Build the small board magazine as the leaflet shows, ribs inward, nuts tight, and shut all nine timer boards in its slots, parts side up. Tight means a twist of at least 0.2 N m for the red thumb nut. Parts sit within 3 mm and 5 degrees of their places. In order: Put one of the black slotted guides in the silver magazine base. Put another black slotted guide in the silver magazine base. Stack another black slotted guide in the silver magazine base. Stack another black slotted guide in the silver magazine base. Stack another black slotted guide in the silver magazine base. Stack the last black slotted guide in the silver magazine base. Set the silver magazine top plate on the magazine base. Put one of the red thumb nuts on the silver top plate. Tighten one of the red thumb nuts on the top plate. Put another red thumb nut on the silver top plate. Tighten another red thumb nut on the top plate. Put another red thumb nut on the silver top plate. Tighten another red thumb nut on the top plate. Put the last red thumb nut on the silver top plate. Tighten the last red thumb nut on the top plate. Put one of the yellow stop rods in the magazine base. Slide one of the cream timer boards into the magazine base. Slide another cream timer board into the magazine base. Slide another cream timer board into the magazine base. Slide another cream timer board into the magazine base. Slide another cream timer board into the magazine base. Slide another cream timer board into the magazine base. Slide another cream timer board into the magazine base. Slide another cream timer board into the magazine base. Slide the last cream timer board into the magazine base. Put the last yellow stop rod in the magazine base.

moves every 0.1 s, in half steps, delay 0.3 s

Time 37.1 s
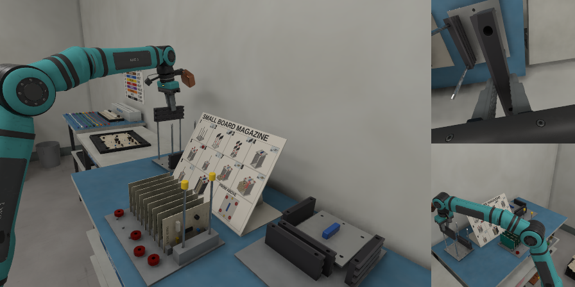C519 R452558527513599511431501573019

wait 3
R502498498
R500498500
hold
R498498498
R497498496
R497498494
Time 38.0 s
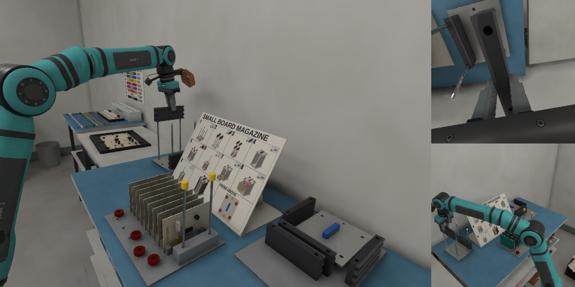C519 R452558527513599511431501573019

hold
R501496494
R503496493
R503496495
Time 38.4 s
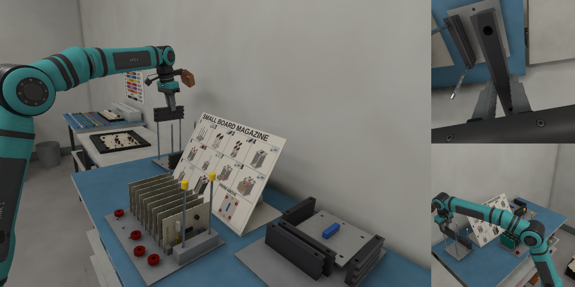C519 R451558527513598512431501573019

R504496497
hold
R502496500
R500500498
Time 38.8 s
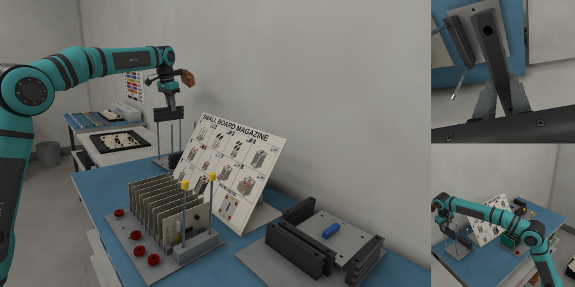C519 R452558527513598512432500573019

R500502498
R499502496
R499500496
hold
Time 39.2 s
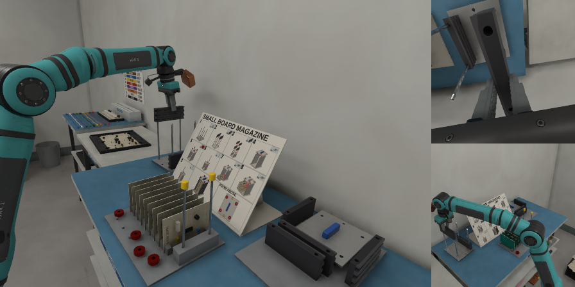C519 R452559527513599512431500573019

hold
R499510496
R499524496
R500554498
